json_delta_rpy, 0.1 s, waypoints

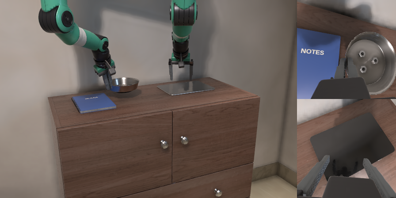R 410 -240 893, 49 -8 -87, -17 -99 -1, 80. L 313 93 884, 52 -6 -85, 49 -80 35, 5. Base. Camera -960 -80 1233, 95 0 -31, -1 -100 -2

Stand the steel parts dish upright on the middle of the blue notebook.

{"right": {"position": {"x": 0.1, "y": 0.0, "z": -0.7}, "rotation": {"roll": -0.1, "pitch": 0.0, "yaw": 0.0}}, "left": {"position": {"x": -59.5, "y": 70.4, "z": 0.0}, "rotation": {"roll": 0.0, "pitch": -0.5, "yaw": 5.9}, "grip": 0.00}, "base": {"forward": 0.2, "left": -0.1, "turn_left": 0.1}}
